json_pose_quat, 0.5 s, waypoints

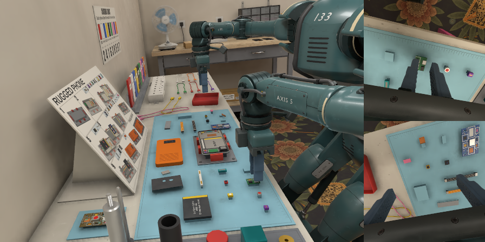R 401 -286 133, 0 0 -100, 0 100 0, 110. L 334 222 36, 0 0 -100, 0 100 0, 22. Base. Camera 497 817 408, 0 -94 -35, -100 3 -9
{"right": {"position": [0.401, -0.286, 0.133], "rotation": [0.000, 0.000, 1.000, 0.000], "gripper": 0.110}, "left": {"position": [0.334, 0.222, 0.036], "rotation": [0.000, 0.001, 1.000, -0.001], "gripper": 0.022}, "base": [0.000, 0.000, 0.000]}

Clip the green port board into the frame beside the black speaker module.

{"left": {"position": [0.333, 0.222, 0.022], "rotation": [0.000, -0.001, 1.000, -0.001]}}
